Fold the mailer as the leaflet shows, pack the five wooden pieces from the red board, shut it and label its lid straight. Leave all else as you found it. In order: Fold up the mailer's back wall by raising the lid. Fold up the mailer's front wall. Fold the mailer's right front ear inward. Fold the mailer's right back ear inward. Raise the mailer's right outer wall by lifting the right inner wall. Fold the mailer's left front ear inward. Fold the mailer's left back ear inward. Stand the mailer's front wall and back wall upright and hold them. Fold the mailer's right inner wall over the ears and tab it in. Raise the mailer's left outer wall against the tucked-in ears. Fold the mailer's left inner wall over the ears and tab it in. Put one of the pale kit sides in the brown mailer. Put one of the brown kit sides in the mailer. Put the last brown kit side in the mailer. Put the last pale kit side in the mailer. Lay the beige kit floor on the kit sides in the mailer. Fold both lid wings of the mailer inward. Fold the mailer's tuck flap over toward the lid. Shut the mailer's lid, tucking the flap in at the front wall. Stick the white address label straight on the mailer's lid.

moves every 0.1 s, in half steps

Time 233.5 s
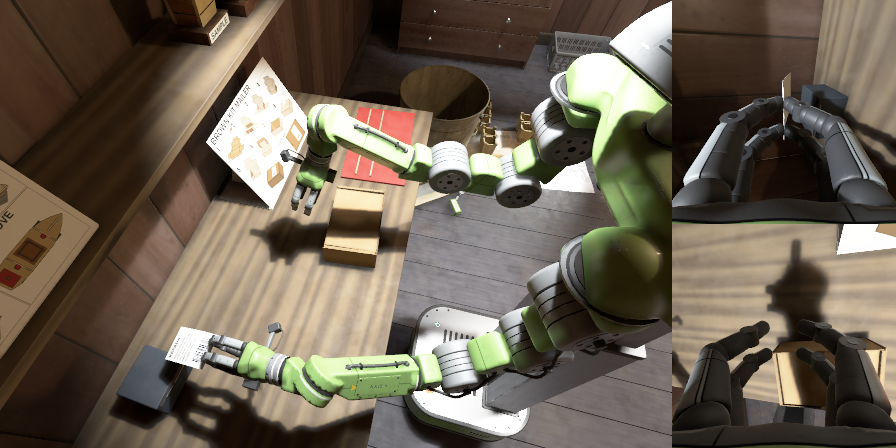C555 R472698406472595487527520594030t518477647i518523647m482523647r482477647e561668408 L428704315407520529519598494000t519505647i518494646m482496646r482507646e561712305

R428488492497500494500 L540496608500500500500e536510529
R456492497 L540498608500500497500
L542496607
L543494605499500499500
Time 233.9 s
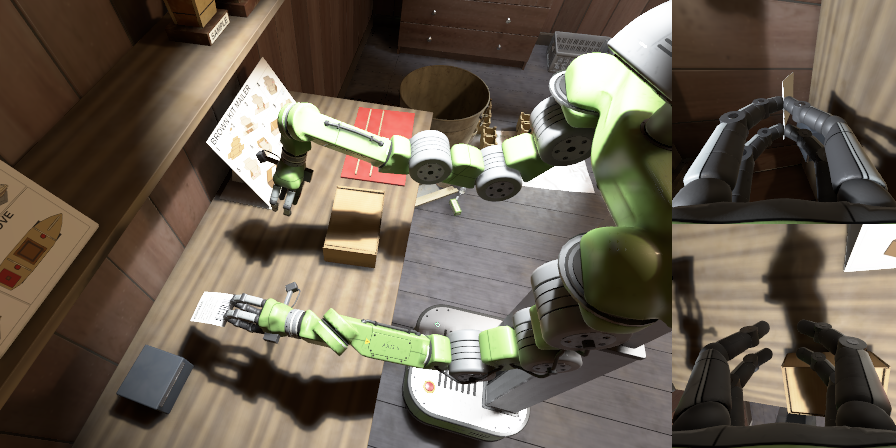C555 R461697405475596486527521594030t518477647i518523647m482523647r482477647e551660408 L436704338407522529521598494000t519505647i518494646m482496646r482507646e568713311

L543498605r500481490
L546498602499500499500
L553500598500500497500
L567502589
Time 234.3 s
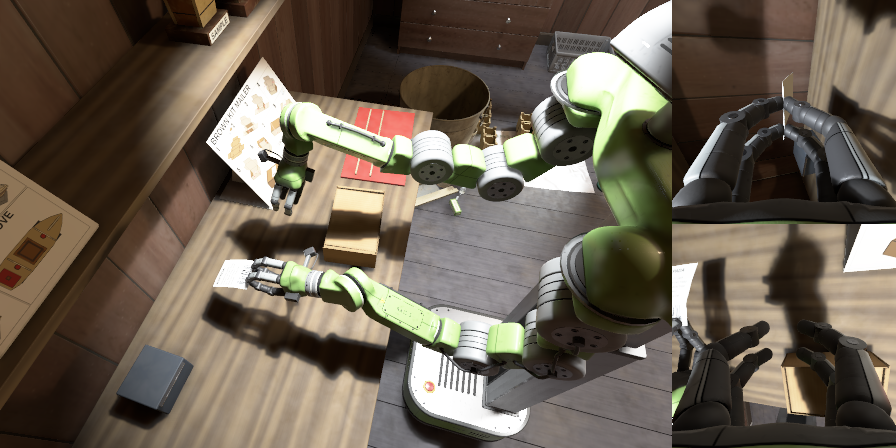C555 R462696405474596486527521594030t518477647i518523647m482523647r482477647e551661408 L446704360407523528522597493000t519505647i518494646m482496646r482507646e573713314

L579500579501500499500
L589500566500498497500
L596500556
L600502552
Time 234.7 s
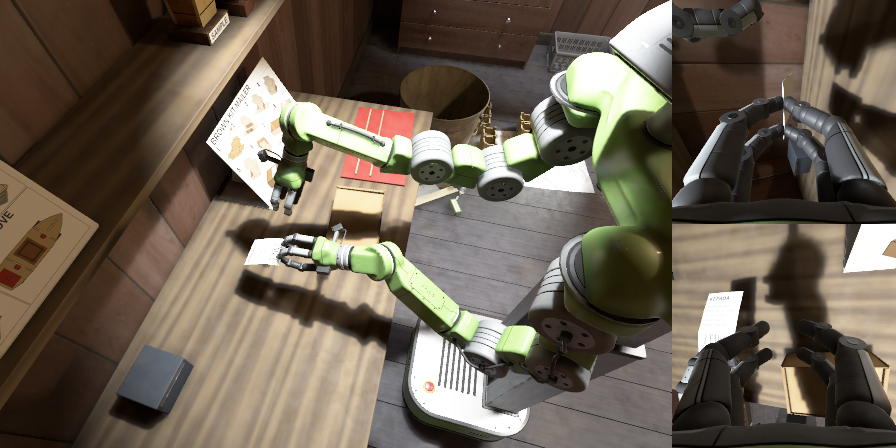C555 R462696405474596486527521594030t518477647i518523647m482523647r482477647e551661408 L465704374407525527524597493000t519505647i518494646m482496646r482507646e581714313

R501498499 L594504546500500497500
L559502529
hold
hold
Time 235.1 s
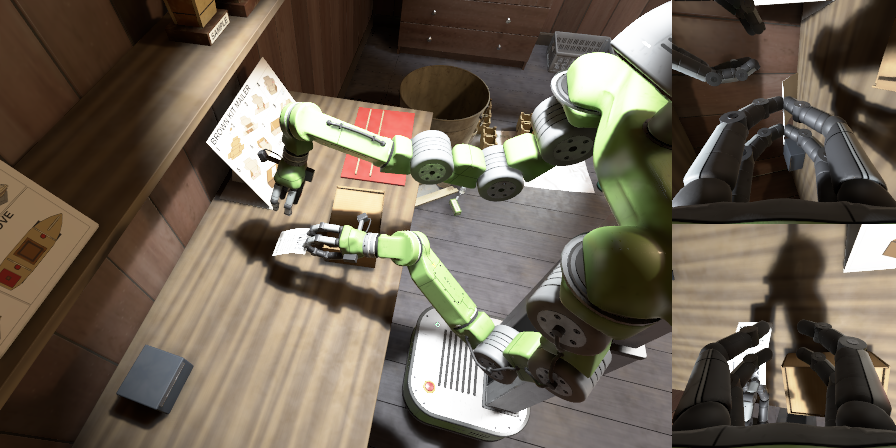C555 R462696405474596486527521594030t518477647i518523647m482523647r482477647e551660408 L478704381407526526525597493000t519505647i518494646m482496646r482507646e585715311

L500500497
hold
B497494501
B492484504
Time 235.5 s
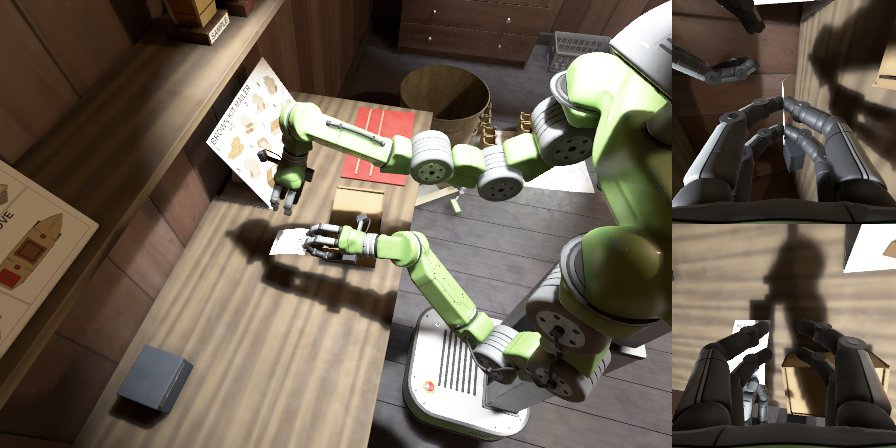C555 R462696405474596486527521594030t518477647i518523647m482523647r482477647e552660409 L478705381407526527525597493000t519505647i518494646m482496646r482507646e586715312

B486473507
B481463509
B477454511
B473447513
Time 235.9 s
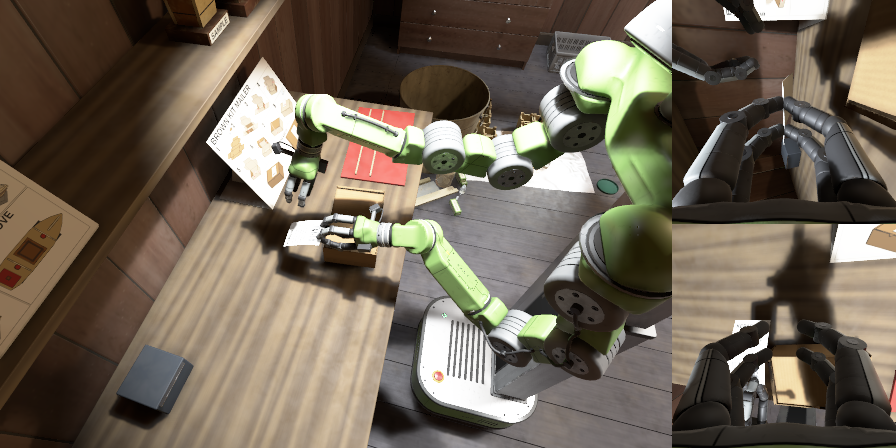C555 R472696414474596486525521595030t518477647i518523647m482523647r482477647e562661419 L488705389407526524525597494000t519505647i518494646m482496646r482507646e598715323

B471444514
B471443514
B472444514
B473446513
